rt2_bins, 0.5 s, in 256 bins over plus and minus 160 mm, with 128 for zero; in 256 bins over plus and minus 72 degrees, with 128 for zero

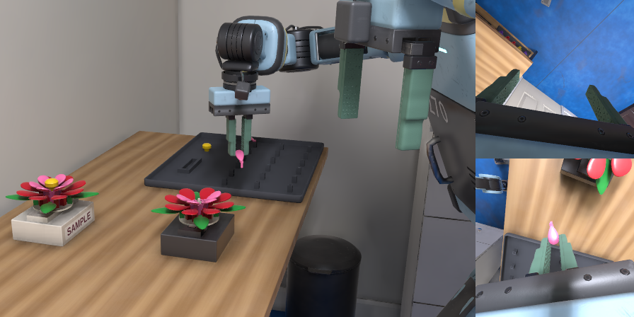R 437 -203 133, 0 1 -100, 97 26 0, 16. L 321 345 331, 1 0 -100, -25 97 0, 110. Base. Camera 475 902 470, -3 -95 -31, -100 3 2

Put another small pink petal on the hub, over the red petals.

0 170 203 130 126 128 82 223 128 128 128 128 128 128 0 128 128 128
